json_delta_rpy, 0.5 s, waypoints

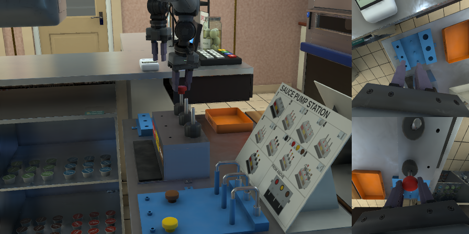R 458 106 218, -6 18 -98, -97 -25 1, 36. L 417 384 275, 0 0 -100, 86 -51 0, 26. Base. Camera 217 -1286 561, 15 94 -31, 99 -16 -2

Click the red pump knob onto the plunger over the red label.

{"right": {"rotation": {"roll": -0.5, "pitch": -0.9, "yaw": -0.2}, "grip": 0.28}, "left": {"position": {"x": -1.3, "y": 0.6, "z": 0.0}, "rotation": {"roll": -0.4, "pitch": 0.1, "yaw": 0.0}}, "base": {"forward": 0.1, "left": 0.0, "turn_left": 0.0}}
